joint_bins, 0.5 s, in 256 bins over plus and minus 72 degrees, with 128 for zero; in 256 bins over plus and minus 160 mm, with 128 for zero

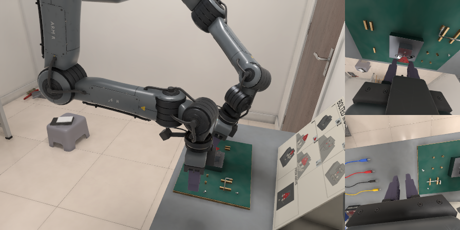R joints -16 0 1 106 13 -90 -13, 335 -268 123, 0 0 -100, 0 100 0, 20. L joints 51 -10 -92 34 -76 -13 130, 360 -29 82, -33 2 -94, -6 -100 0, 31. Torso joints 654. Base. Camera 380 -804 629, -18 85 -49, 97 22 3

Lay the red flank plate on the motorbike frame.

128 128 128 128 128 128 128 54 127 121 126 112 130 133 121 80 128 128 128 128
